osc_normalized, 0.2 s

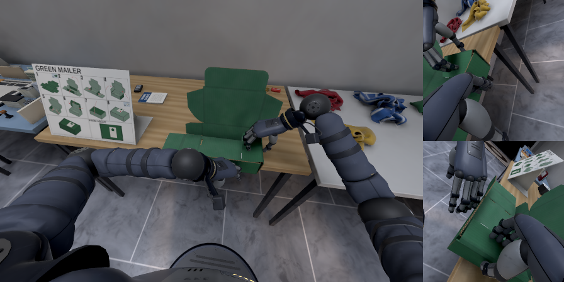R 502 -108 857, 0 6 -100, 1 100 6, 44, tips 15 17 124, 21 76 125, 4 78 125, -13 76 122, -28 78 110. L 358 -1 814, -1 0 -100, -64 77 0, 96, tips 15 12 123, 21 -106 124, 4 -106 125, -12 -107 121, -29 -106 101. Base. Head 8 49. Camera 127 11 1301, 65 9 -75, 14 -99 0

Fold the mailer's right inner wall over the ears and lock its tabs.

[0.009, -0.014, -0.133, -0.058, 0.002, -0.013, 0.50, 0.000, 0.020, 0.001, 0.000, -0.027, 0.001, 0.000, -0.018, 0.001, 0.000, -0.035, -0.005, 0.000, -0.021, 0.000, 0.000, 0.000, 0.000, 0.000, 0.000, 0.000, -1.00, 0.000, 0.000, 0.000, 0.000, 0.000, 0.000, 0.000, 0.000, 0.000, 0.000, 0.000, 0.000, 0.005, 0.007, 0.003, 0.000, 0.000, 0.000, 0.000, 0.000]
